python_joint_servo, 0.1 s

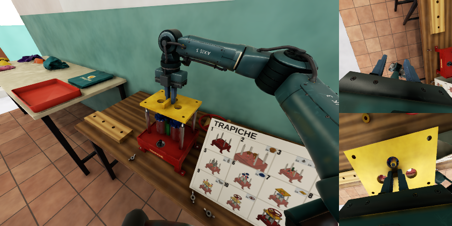R joints 104 24 -91 73 -80 98 -84, 541 -124 294, 1 -1 -100, -72 -70 -1, 14. L joints 143 80 -108 128 -76 105 -113, 334 342 352, 25 8 -96, 34 -94 1, 46. Torso joints 327. Base. Head -13 36. Camera 115 -20 550, 79 -18 -59, -23 -97 0
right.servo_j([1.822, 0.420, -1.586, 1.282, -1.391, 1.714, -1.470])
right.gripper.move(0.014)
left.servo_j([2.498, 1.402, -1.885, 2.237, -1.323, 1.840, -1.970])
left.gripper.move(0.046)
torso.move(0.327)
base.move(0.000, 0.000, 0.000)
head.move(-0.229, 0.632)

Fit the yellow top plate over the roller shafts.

right.servo_j([1.816, 0.427, -1.588, 1.296, -1.396, 1.708, -1.462])
right.gripper.move(0.000)
left.servo_j([2.500, 1.404, -1.884, 2.239, -1.323, 1.841, -1.970])
head.move(-0.226, 0.633)
